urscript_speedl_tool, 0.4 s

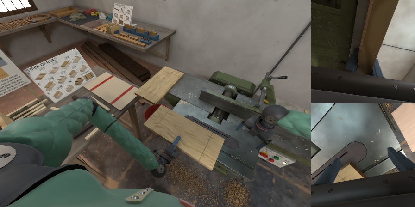R 496 647 314, 0 100 0, 49 0 -87, 110. L 136 736 347, 59 0 80, 0 -100 0, 22. Base. Head 16 49. Camera 1580, 0 76 65, 100 0 0

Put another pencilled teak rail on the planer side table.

speedl(in_tool([0.000, 0.000, 0.000, 0.00, 0.00, 0.00]), a=5) # right
rq_move(1) # right
speedl(in_tool([0.000, -0.005, -0.002, 0.02, 0.01, 0.02]), a=5) # left
rq_move(144) # left
set_base([0.000, 0.000, 0.000])
set_head([0.00, 0.00])
